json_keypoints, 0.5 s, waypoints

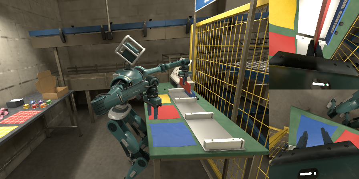R 299 -373 156, -1 0 -100, -75 66 1, 46. L 495 263 177, -1 0 -100, 96 28 -1, 4. Base. Camera 444 -1100 559, -30 90 -30, 95 30 -7
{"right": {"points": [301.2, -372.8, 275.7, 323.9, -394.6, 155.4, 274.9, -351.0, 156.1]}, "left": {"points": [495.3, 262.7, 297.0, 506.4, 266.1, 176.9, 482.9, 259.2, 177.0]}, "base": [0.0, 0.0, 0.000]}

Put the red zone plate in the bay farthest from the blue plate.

{"right": {"points": [301.0, -372.8, 275.8, 323.8, -394.6, 155.4, 274.8, -351.0, 156.1]}, "left": {"points": [495.2, 262.7, 297.4, 504.5, 265.6, 177.4, 484.8, 259.8, 177.4]}, "base": [23.8, -80.9, 0.000]}
